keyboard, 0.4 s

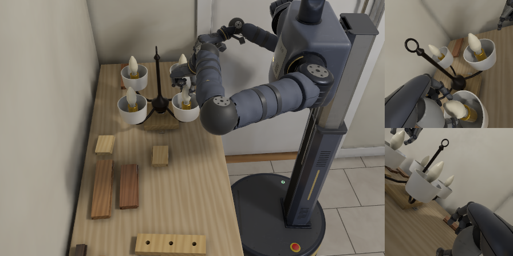R 32 932 1417, -48 85 -23, -77 -53 -36, 32, tips 15 14 124, 15 79 126, 6 44 74, -10 40 66, -21 39 60. L -21 831 1067, 1 100 0, 77 -1 -64, 19, tips 11 -22 124, 19 -69 126, 7 -45 70, -10 -42 61, -21 -41 56. Base. Camera 1894, 0 69 72, 100 0 0

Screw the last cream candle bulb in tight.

L> x19 thumb 0 -20 -4 index 2 20 -5
